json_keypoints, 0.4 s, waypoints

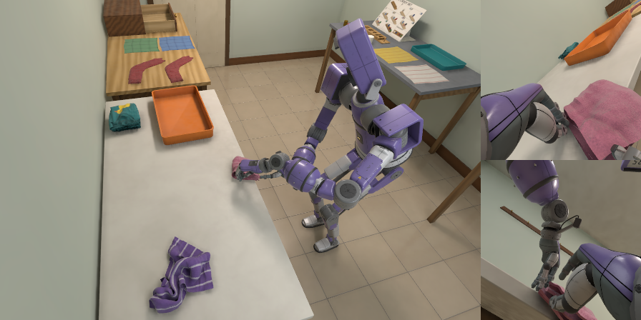R 526 -2 12, 100 3 -9, 9 0 100, 20, tips 15 23 125, 15 72 126, 7 44 74, -10 40 66. L 629 9 36, 22 -14 -96, -82 51 -26, 0, tips 14 -43 123, 22 -51 126, 4 -50 125, -13 -51 122. Base. Camera 940 838 1034, -23 -66 -71, -96 28 5
{"right": {"points": [406.3, -5.4, 22.5, 523.9, -1.6, -8.3, 527.5, -1.7, 31.5], "thumb": [14.7, 22.7, 124.8], "index": [14.7, 71.7, 125.8], "middle": [6.5, 43.7, 74.0], "ring": [-10.2, 40.3, 65.6]}, "left": {"points": [602.1, 26.4, 151.8, 620.8, 14.5, 33.4, 637.2, 4.3, 38.7], "thumb": [14.1, -42.9, 123.0], "index": [21.9, -51.3, 125.8], "middle": [3.9, -49.7, 125.0], "ring": [-12.8, -51.0, 122.0]}, "base": [0.0, 0.0, 0.000]}

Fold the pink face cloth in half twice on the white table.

{"right": {"points": [406.3, -5.4, 22.4, 523.9, -1.7, -8.5, 527.5, -1.7, 31.6], "thumb": [14.9, 22.4, 124.9], "index": [14.6, 71.8, 125.8], "middle": [6.5, 43.6, 74.0], "ring": [-10.2, 40.3, 65.7]}, "left": {"points": [602.3, 25.5, 148.2, 620.8, 14.6, 29.7, 637.2, 4.4, 34.8], "thumb": [14.9, -44.8, 122.5], "index": [21.5, -49.3, 125.2], "middle": [4.1, -49.0, 125.2]}}
